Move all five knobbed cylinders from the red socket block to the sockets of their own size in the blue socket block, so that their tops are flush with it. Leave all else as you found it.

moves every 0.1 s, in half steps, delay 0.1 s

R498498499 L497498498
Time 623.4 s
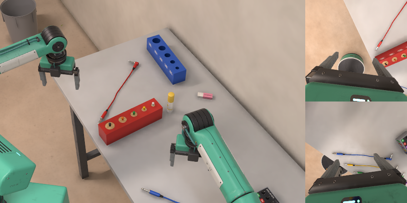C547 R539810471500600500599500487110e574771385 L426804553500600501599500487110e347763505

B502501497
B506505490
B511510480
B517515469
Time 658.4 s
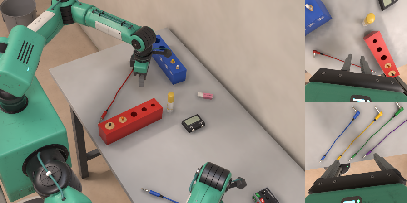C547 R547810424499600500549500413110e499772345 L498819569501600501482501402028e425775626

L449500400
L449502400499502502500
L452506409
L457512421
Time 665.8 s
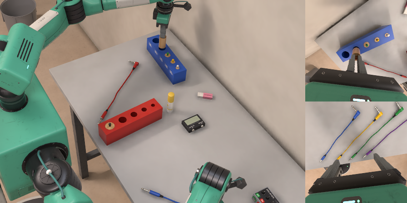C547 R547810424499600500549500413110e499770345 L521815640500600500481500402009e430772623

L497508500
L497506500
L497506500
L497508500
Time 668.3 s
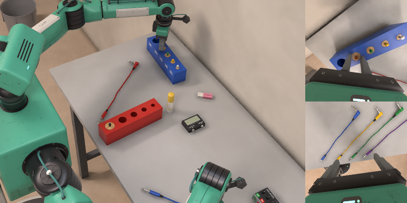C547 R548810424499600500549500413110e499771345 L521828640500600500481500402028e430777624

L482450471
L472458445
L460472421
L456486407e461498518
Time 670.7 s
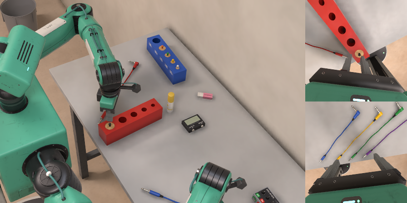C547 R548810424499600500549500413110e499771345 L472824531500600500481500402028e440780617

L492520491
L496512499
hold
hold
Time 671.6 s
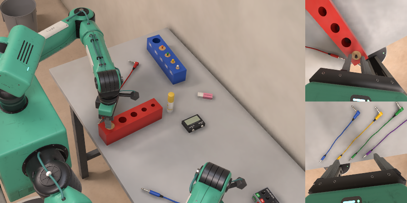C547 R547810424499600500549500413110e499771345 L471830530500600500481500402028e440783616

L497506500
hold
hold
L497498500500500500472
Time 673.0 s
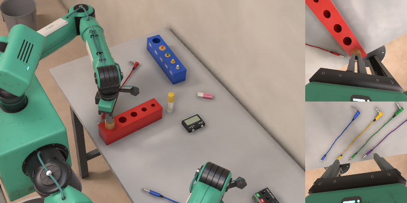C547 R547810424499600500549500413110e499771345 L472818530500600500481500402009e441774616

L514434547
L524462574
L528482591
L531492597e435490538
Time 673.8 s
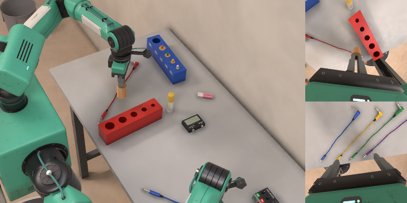C547 R547810424499600500549501413110e499771345 L483805563500600500482500402009e419767629

L531500597
L534500597
L534500597
L534500597
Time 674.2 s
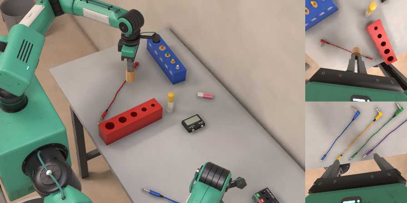C547 R547810424499600500549500413110e499771345 L491805584500600499482499402009e412768631

L532500599
L532500596
L532500596e507496498
L534500597e514494495
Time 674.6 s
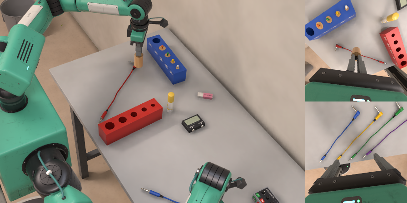C547 R547810424499600500549500413110e499771345 L498805605500600499482499402009e411769632

L534498597501498498500e521496493
Re503498502 L535498595e525496491
L535498595e529496489
L535500595e534494486
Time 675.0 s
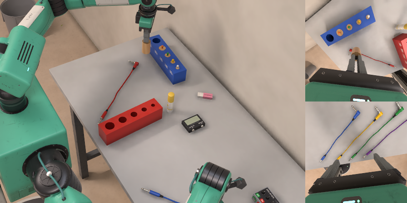C547 R548810424499600500549500413110e499771345 L506805627500600499483499402009e415768630

L533504594
L531506585
L524514570
L518522549
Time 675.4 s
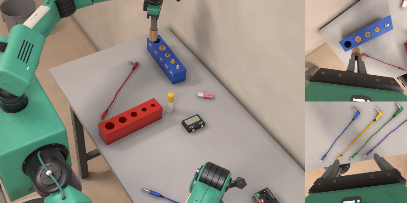C547 R548810424499600500549500413110e499771345 L513807646500600499483499402009e424767627

L513524533
L506520515
L502516504
hold
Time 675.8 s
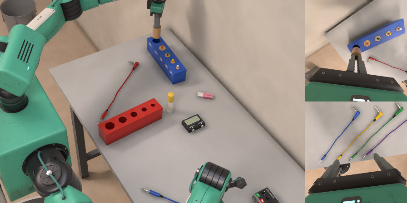C547 R547810424499600500549500413110e499771345 L515811653500600500483500402009e426769625

hold
hold
L498498499
hold
L498498499
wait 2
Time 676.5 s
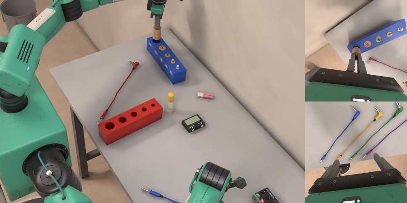C547 R547810424499600500549500413110e499771345 L515812652500600500483500402009e427769625

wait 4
L498502499
L497506498
L496508499
L497506500
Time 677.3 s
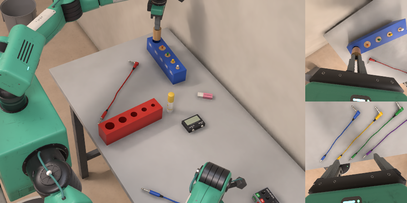C547 R547810424499600500549500413110e499771345 L515814652500600500483500401009e426770625

L497506500
L498508499
L497508500
L497508500
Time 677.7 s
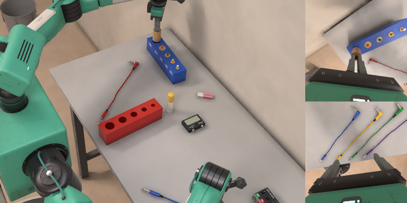C547 R547810424499600500549500413110e499771345 L515816652500600500483500402009e426771625

L497508500
L497508498
L497508498
L497508500
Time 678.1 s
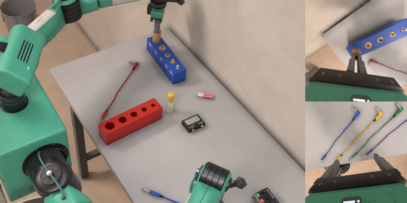C547 R547810424499600500549500413110e499771345 L515818652500600500483500401009e426772626

L497506500
hold
hold
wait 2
L498512499
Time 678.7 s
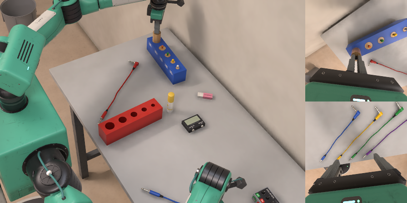C547 R547810424499600500549500413110e499771345 L515819652500600500483500402009e426773626

L498530499
L497544498e506514499
L497548498
L497538500
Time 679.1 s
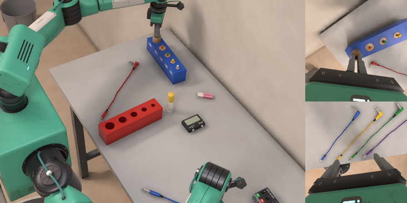C547 R547810424499600500549500413110e499771345 L515826652500600500483500402009e426776626

L497522500
L497508500
hold
hold
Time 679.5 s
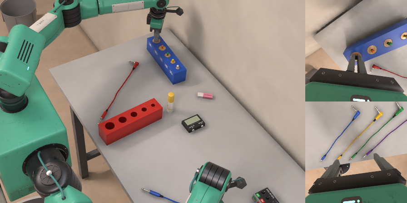C547 R547810424499600500549500413110e499771345 L515830652500600500483500402009e426777626

L498500499500500500520
hold
hold
hold
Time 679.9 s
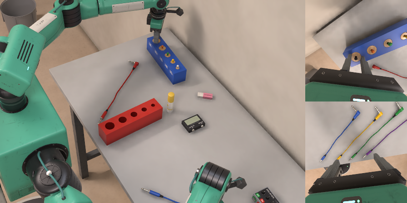C547 R548810424499600500549500413110e499771345 L515831652500600500483500402029e426777626

L496488499
L497470500
L496446499
L494424495
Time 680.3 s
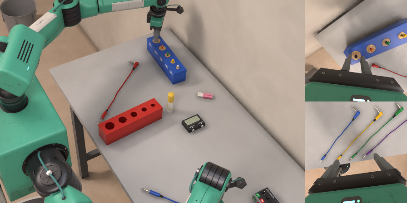C547 R547810424499600500549500413110e499771345 L515825652500600500483500402029e425775626

L486414489
L478416483
L474430482e484468508
L478452486e484476505
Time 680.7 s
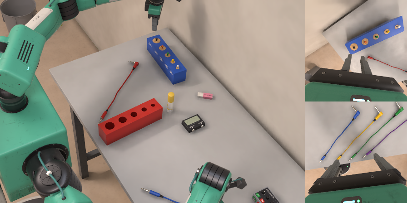C547 R547810424499600500549500413110e499771345 L512808649500600500483500402029e422768628

L485474491
hold
L498496499
hold
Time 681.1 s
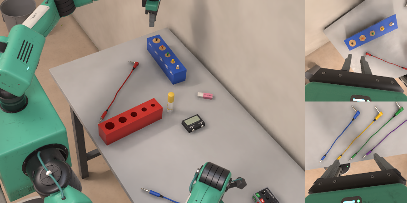C547 R547810424499600500549500413110e499771345 L510804648500600500483500402029e420766628

hold
hold
hold
hold
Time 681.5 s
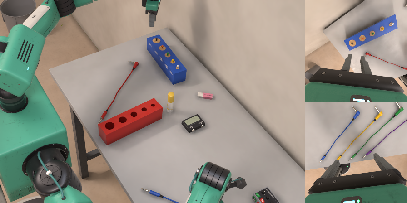C547 R547810424499600500549500413110e499771345 L510804648500600500483500402029e420766628

hold
hold
hold
hold
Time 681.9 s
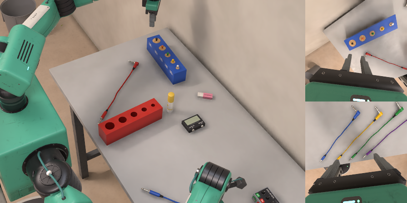C547 R547810424499600500549500413110e499771345 L510804648500600500483500402029e420766628

done
